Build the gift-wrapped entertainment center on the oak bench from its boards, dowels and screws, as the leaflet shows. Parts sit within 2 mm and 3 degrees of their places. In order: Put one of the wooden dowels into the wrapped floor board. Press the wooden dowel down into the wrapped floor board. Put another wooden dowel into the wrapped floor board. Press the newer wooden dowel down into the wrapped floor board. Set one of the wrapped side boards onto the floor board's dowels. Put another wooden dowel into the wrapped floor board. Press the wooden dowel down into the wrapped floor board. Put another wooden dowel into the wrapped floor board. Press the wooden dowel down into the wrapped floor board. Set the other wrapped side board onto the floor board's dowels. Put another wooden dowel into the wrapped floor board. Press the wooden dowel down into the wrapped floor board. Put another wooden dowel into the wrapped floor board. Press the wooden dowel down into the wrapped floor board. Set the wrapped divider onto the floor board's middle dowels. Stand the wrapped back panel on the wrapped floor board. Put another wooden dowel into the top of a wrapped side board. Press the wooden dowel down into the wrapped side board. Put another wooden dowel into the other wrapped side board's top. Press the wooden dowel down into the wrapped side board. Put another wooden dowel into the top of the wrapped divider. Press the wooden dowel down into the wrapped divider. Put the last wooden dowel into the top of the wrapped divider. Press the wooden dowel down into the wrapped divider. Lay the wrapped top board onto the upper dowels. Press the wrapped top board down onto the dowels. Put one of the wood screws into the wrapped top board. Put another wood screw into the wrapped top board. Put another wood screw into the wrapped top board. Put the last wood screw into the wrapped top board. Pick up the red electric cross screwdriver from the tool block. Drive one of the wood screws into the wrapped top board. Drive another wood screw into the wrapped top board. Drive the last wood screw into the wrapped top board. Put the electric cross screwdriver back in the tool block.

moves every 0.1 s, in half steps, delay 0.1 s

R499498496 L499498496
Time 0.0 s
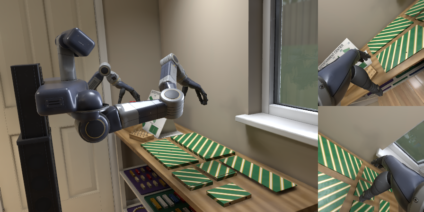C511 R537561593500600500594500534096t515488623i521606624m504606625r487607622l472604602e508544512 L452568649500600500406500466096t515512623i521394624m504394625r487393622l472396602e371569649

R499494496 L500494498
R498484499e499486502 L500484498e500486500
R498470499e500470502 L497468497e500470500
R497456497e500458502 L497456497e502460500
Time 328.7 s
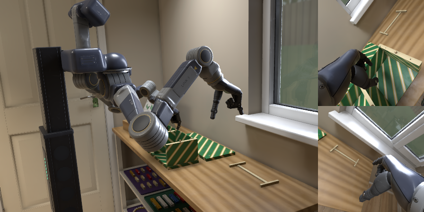C511 R559555496499600501595501532072t515488623i515606623m506544575r490540566l478539560e489552448 L514594602500600501400500503025t515481624i516426626m506456574r490460566l479461560e435569658

hold
hold
hold
hold
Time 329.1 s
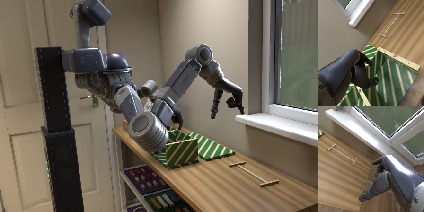C511 R557553496500600500595500531072t515488623i515606623m506544575r490540566l478539560e489551446 L513593602501600500400501503025t515481624i516426626m506456574r490460566l479461560e436569657

hold
hold
hold
hold
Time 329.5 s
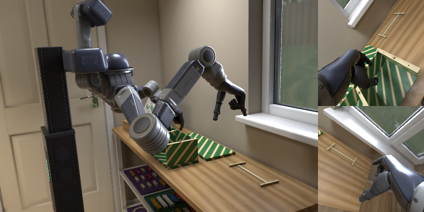C511 R559554494499600501595500531072t515488623i515606623m506544575r490540566l478539560e489552446 L515594601500600501400500504025t515481624i516426626m506456574r490460566l479461560e437569656

hold
hold
hold
hold
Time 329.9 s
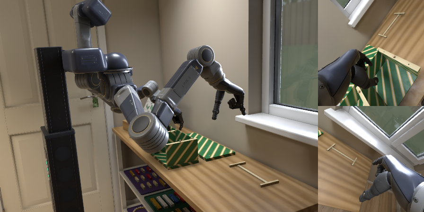C511 R559554495500600500595500531072t515488623i515606623m506544575r490540566l478539560e489552446 L515594601500600500400500503025t515481624i516426626m506456574r490460566l479461560e437569657

hold
hold
hold
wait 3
R506514535503494497500t500511501i500487502 L507498521496484499500
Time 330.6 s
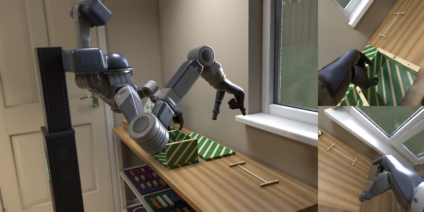C511 R559554494500600500595500531072t515488623i515606623m506544575r490540566l478539560e489552446 L515594601500600500400500503025t515481624i516426626m506456574r490460566l479461560e437569657

R514530569505490497500t500516501i500482502 L516500541491470498500
R517538580505488497500t500514501i500484501 L520502549489466498500
R515538579507486496500t500512500i500488500 L518502549489464498500
R512538575507484494500t500513500i500488500e517528527 L517500547489464496500
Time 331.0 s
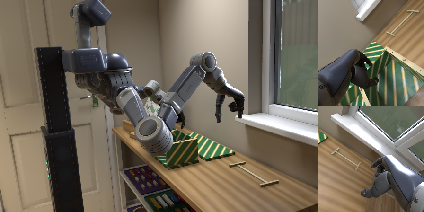C511 R562559506501600504593498537049t515503624i515589625m506544575r490540566l478539560e493556450 L518594608501600495401501486025t515481624i516426626m506456574r490460566l479461560e435571656

R511538571507484494500t500513500i500488500e514526525 L515502544489464496500
R510540569507484494500t500510500i500495500e513530528 L513502544491464498500
R510542569509484494500t500502500i500496500e511532530 L513504544491464498500
R508542570509484494500t500502500 L513506544491466498500
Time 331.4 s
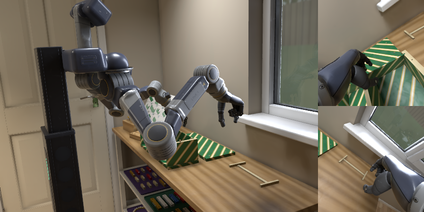C511 R565568522504600509587492548028t515517625i515576625m506544575r490540566l478539560e497562456 L522594618506599488409500459025t515481624i516426626m506456574r490460566l479461560e434573654

R508542568509484494500t500502499i500495499m500500499 L511506547491466498500e497504497
R507542566509482494500t501515497i502484497m500500497r500500498l501501498 L509506547491464496500e497502497
R507544564509482494500t500501500i500501500m500499500r500500501l501500500 L509508547491464496500
R505546565509482494500m500500501r500500501 L509510547491464496500
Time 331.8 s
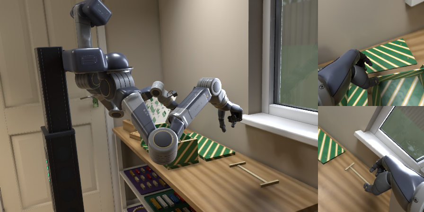C511 R568578538506599516580486558020t515522624i516570624m506544573r490540566l479539559e498569463 L525596628511598483423498436025t515481624i516426626m506456574r490460566l479461560e433574653

R505546565509482494500i499508501r500500501l500500501 L507512548491464496500
R505546565509480494500 L505512548493464496500
R505546565509480494500 L506514550493464497500
R505546565511480493500 L506516550491466498500e504500499
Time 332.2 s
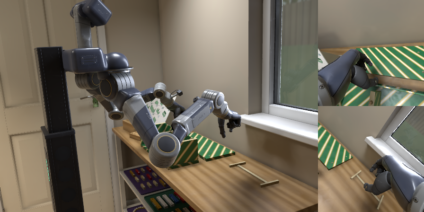C511 R570589553507597523570479568024t515520624i515574625m506544574r490540566l479539560e499574470 L528598638519596480443495418025t515481624i516426626m506456574r490460566l479461560e433577651

R507548564511480493500 L504518550491466496500
R507548562509480494500e515508529 L502518553493464496500
R505548563511480493500e516506531 L502520553493464496500
R505548563511480493500 L503520555491464496500
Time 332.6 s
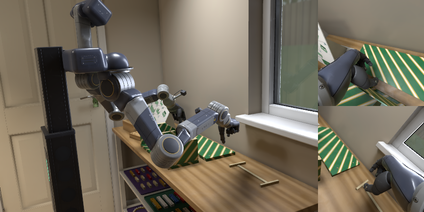C511 R572600567507595531557471576024t515519624i515574625m506544574r490540566l479539560e501577477 L529602650527594480467490406025t515481624i516426626m506456574r490460566l479461560e433577650

R505550563511478493500 L503522555491464496500
R507550562510478491500 L501524557492464494500
R507550564510478491500 L499526558492464494500
R505550565511478493500 L500528560491464496500
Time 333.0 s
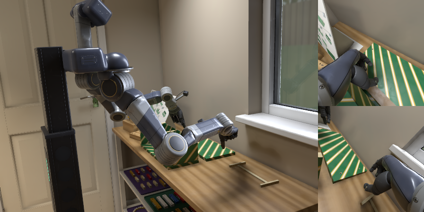C511 R573611582506592539543462582024t515519624i515574625m506544574r490540566l479539560e505579486 L531608662535592482493483402025t515481624i516426626m506456574r490460566l479461560e434578649

R505548563511478493500 L500530560491466496500e515490505
R505544556508480492500 L498532562493466496500e514490505
R505536546506484492500 L497532564492464494500e517490502
R502520526505490495500 L497532564492464494500
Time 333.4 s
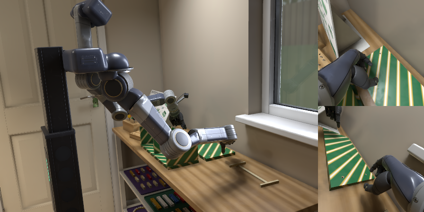C511 R575622596502589546527455585024t515519624i515574625m506544574r490540566l479539560e510579501 L531615676542589486519476405025t515481624i516426626m506456574r490460566l479461560e437577649

L497534564492464494500
R498496499 L495536565493464496500
L496534561493468496500
L497520538495480497500
